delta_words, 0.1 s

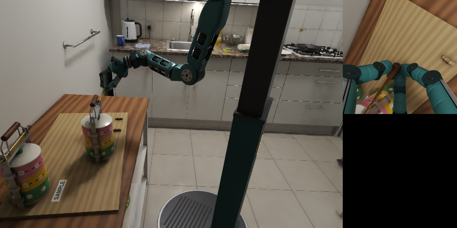R -300 439 1062, -56 82 -13, 81 58 10, 6, tips 0 -21 151, 6 3 153, -5 3 153. Base. Camera 652, 2 48 88, 100 -5 0

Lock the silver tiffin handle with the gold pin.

R right 1 near 6 open 9t500513494i478487484m522487484 B500500500
